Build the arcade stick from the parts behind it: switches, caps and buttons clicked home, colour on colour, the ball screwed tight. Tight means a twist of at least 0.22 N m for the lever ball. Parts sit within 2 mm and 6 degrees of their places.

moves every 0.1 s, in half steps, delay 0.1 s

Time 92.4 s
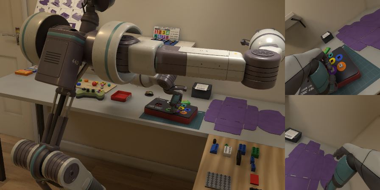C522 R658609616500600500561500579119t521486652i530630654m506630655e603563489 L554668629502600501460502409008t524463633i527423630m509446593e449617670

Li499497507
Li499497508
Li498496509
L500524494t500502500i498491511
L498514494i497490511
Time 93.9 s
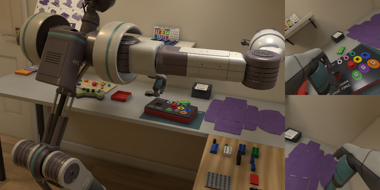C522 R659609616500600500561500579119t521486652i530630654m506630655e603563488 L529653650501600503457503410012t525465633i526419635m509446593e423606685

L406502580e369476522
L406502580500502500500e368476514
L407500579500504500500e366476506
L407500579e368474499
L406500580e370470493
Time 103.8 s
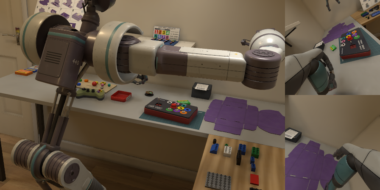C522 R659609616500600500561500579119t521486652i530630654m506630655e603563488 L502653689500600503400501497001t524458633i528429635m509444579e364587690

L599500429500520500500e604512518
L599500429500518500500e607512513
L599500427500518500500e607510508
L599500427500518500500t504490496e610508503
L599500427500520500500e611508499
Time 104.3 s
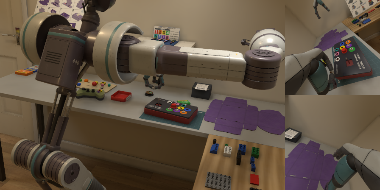C522 R659609616500600500561500579119t521486652i530630654m506630655e603563488 L527653671500600502401500513001t524458633i528429635m509444579e390589693

L599498429501520497500e611506493
L599500429502518499500e609508487
L599500429500518500500e612506482
L599502427500518500500e612506475
L596512430499518498500e608512470
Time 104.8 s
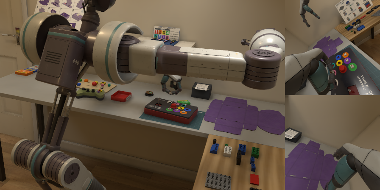C522 R659609616500600500561500579119t521486652i530630654m506630655e603563488 L549653655500600503404499527001t525458633i528429635m509444579e419591691

L590528434499518498500e602520464
L574548448500516500500
L550560465502512499500
L526560481499508498500
L509546495496504499500
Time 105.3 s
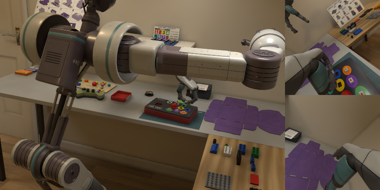C522 R659609616500600500561500579119t521486652i530630654m506630655e603563488 L572661638500600502410499543001t525458633i528429635m509444579e442596682

L503522501496502499500
L499510503
L499502498
hold
hold
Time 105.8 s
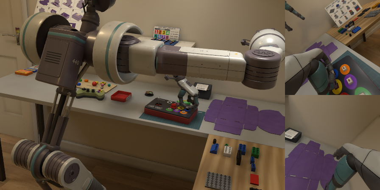C522 R659609616500600500561500579119t521486652i530630654m506630655e603563488 L573668638500600500411500545001t525458633i528429635m509444579e443601680

hold
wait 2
L502504499500502500500
L504506499
L504508499498502501500
L502508499
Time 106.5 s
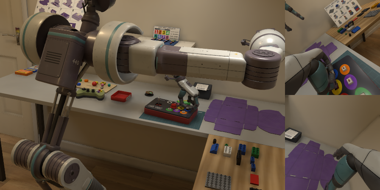C522 R659609616500600500561500579119t521486652i530630654m506630655e603563488 L573668637500600500411500545001t525458633i528429635m509444579e443601680

L500508500
L500506500
L500504500
hold
hold
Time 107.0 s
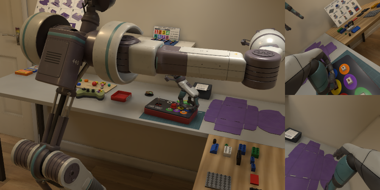C522 R659609616500600500561500579119t521486652i530630654m506630655e603563488 L573670637500600500411500546001t525459633i528430635m509444579e444602679

hold
hold
Lt501495498i500505498
Lt500501500i500501500
Li500499500
hold
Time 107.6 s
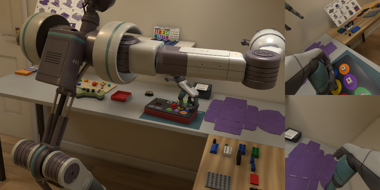C522 R659609616500600500561500579119t521486652i530630654m506630655e603563488 L574670637500600500411500546003t525460634i528430635m509444579e444602679

Lt500500499i500498500
Lt500501500i500498500
Lt500505500i499494500m500500501
Lt500506500i499491500m500501506
Lt500503500i498491500m500502509
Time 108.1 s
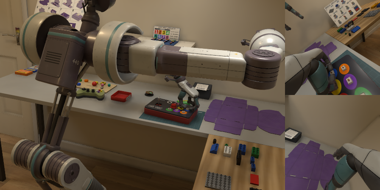C522 R659609616500600500561500579119t521486652i530630654m506630655e603563488 L574670637500600500411500546008t525463633i527425635m509444579e444602679

Lt499499500i498493501m500502509
Lt500497500m500500507
Lt500498500i499498501m500499505
L501496502i499499501
L500484500i500500501e502484506
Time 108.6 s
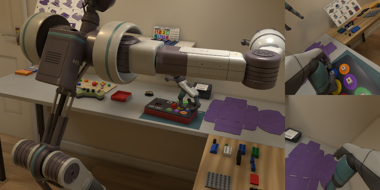C522 R659609616500600500561500579119t521486652i530630654m506630655e603563488 L573670637500600500411500546011t524463633i526418635m509446591e444602679

L493476504i500502500m500500501
L482474510i501503500
L475482514
L476492512500500500500i500502500
L485500507
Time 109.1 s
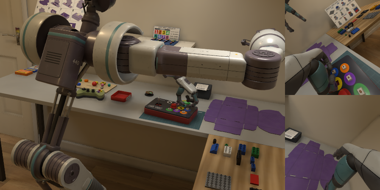C522 R659609616500600500561500579119t521486652i530630654m506630655e603563488 L570665639500600500411500546010t524463633i526420636m509445593e441599682

hold
hold
L500500500
hold
hold
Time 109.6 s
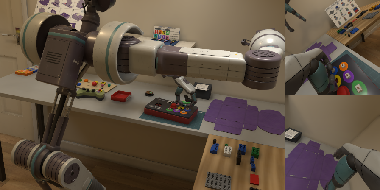C522 R659609616500600500561500579119t521486652i530630654m506630655e603563488 L569665640500600500411500546009t524463633i526421636m509445593e439599683

hold
L500508500
L500516500
L500528500
L500532500
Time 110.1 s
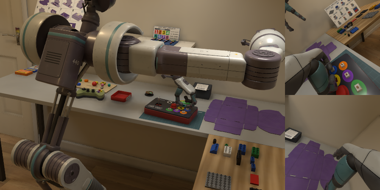C522 R659609616500600500561500579119t521486652i530630654m506630655e603563488 L569667640500600500411500546009t524463633i526421635m509445593e439600682

L498536501
L496536501i499497503
L494534502
Li499495506
hold
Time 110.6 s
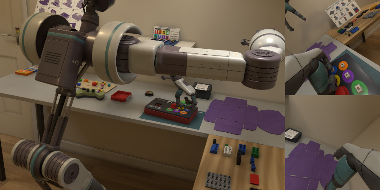C522 R658609615500600500561500579119t521486652i530630654m506630655e603563488 L570668640502600499411502545008t524463633i527423631m509445593e439602682

Li498494508
L494532502i498494509
L494526502i498493509e504496499
L494516502i498492509
L493492504
L489462505504496505500i498492507
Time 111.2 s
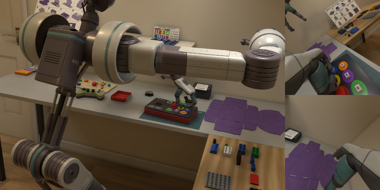C522 R658609615500600500561500579119t521486652i530630654m506630655e603563488 L569667640502600499411502545008t524463633i526422635m509445593e438601682

L474438519503488503500
L450428535501482502500i500500498e443452532
L422446554500478500500i501505495e413460538
L409468564500476500500
L402488568500474500500i501503497
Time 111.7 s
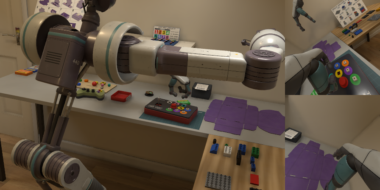C522 R659609615500600500561500579119t521486652i530630654m506630655e603563488 L558654648501600500406500534011t524463633i525419637m509445593e428592688

L403496570498474501500
L403500570499474503500e387490514
L402502568501476502500e390488509
L402502568501476502500e390488505
L402502568500474500500e393492498
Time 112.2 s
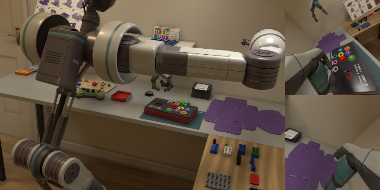C522 R659609616500600500561500579119t521486652i530630654m506630655e603563488 L533653665501600500401500512009t524463633i526421635m509445593e400590693

L403500570500474500500
L402500568500474500500
L402504568499476503500
L402502568499476503500e400486481
L403500570500474500500e403482478
